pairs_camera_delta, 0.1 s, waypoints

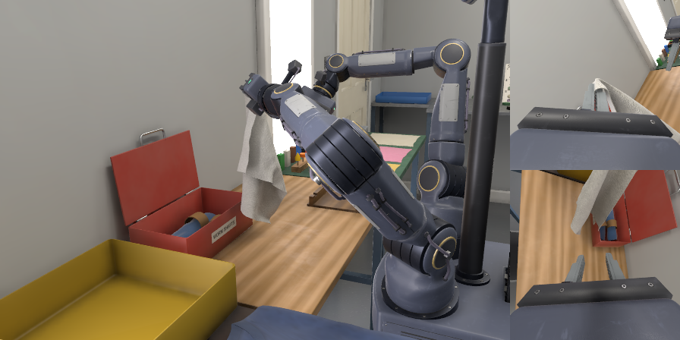R 128 -119 1391, -54 83 -11, -82 -50 28, 40. L -15 -196 1190, -40 -26 88, 68 56 47, 2. Camera 560, -4 -96 -28

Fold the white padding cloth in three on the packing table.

R: position x=+0 y=+0 z=+1 rotation rx=+0.1 ry=+0.4 rz=+0.1 | L: position x=-1 y=-8 z=-3 rotation rx=-0.3 ry=+2.9 rz=+0.7 grip=-2
